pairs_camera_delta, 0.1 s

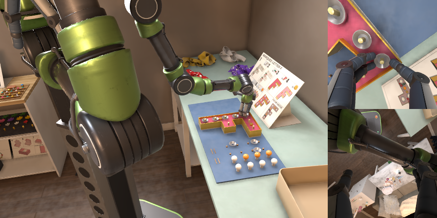R -205 -112 444, 9 82 56, 89 19 -42, 126, tips 0 -75 146, 12 74 147, -12 74 147. L 463 24 1454, 8 83 55, 65 -46 61, 28, tips 0 23 145, 12 -22 146, -12 -21 146. Base. Camera 1736, -9 -82 -56

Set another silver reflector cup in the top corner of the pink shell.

R: position x=+0 y=+0 z=+0 rotation rx=+0.0 ry=+0.0 rz=+0.0 | L: position x=+0 y=+0 z=+0 grip=-14 thumb thumb_x=+0 thumb_y=-1 thumb_z=+0 index index_x=+0 index_y=+1 index_z=+0 middle middle_x=+0 middle_y=+1 middle_z=+0 | base forward=+0 left=+0 turn_left=+0.0
